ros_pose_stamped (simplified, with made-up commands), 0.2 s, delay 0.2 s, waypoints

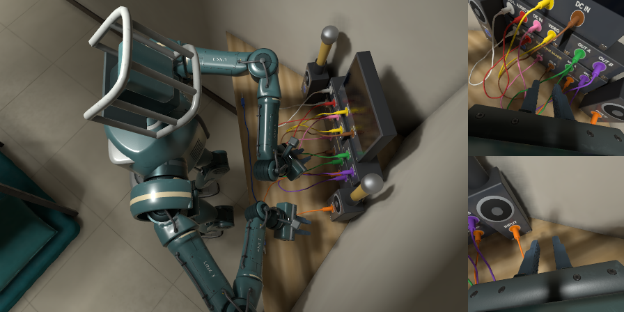R 439 -284 912, 75 -19 -63, -24 -97 1, 24. L 460 -60 982, 67 38 -64, 49 -87 -1, 24. Base. Camera 247 -410 1981, -1 35 -94, 99 -10 -5
right_pose: {position: {x: 0.4391, y: -0.2838, z: 0.9123}, orientation: {x: 0.897, y: -0.109, z: 0.425, w: 0.055}}
right_gripper: {position: 0.0240}
left_pose: {position: {x: 0.4599, y: -0.0597, z: 0.9818}, orientation: {x: -0.877, y: -0.226, z: -0.409, w: 0.109}}
left_gripper: {position: 0.0241}
base: {forward: 0.0000, left: 0.0000, turn_left: 0.000}

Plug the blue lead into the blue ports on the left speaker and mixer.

right_pose: {position: {x: 0.4331, y: -0.2832, z: 0.9143}, orientation: {x: 0.894, y: -0.135, z: 0.422, w: 0.068}}
left_pose: {position: {x: 0.4075, y: 0.0162, z: 0.9618}, orientation: {x: -0.829, y: -0.362, z: -0.389, w: 0.175}}
base: {forward: -0.0005, left: -0.0001, turn_left: 0.000}
